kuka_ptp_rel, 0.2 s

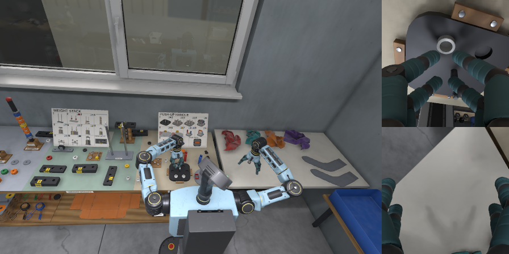R joints -23 99 45 113 -73 107 161, 378 -382 207, -1 0 -100, 65 76 -1, 112, tips 19 -66 131, 19 66 131, -19 66 131, -19 -66 131. L joints 94 23 -100 71 -72 90 -28, 509 103 51, -23 -5 -97, 26 -97 -1, 13, tips 19 16 132, 19 -14 132, -19 -11 131, -19 11 131. Torso joints 537. Base. Camera -457 186 1236, 76 -12 -64, -7 -99 10

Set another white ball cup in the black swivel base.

R: PTP_REL {A1 0.01, A2 -0.09, A3 -0.02, A4 0.03, A5 -0.06, A6 0.02, A7 -0.02}
L: PTP_REL {A1 0.06, A2 0.01, A3 0.04, A4 0.03, A5 0.02, A6 0.08, A7 0.03}
L: GRIP(10.2)
L: SET_thumb({thumb_x 0.2, thumb_y 1.4, thumb_z -0.6})
L: SET_index({index_x 0.0, index_y -1.8, index_z -0.1})
L: SET_middle({middle_x 0.0, middle_y -2.4, middle_z 0.5})
L: SET_ring({ring_x 0.0, ring_y 2.5, ring_z 0.4})
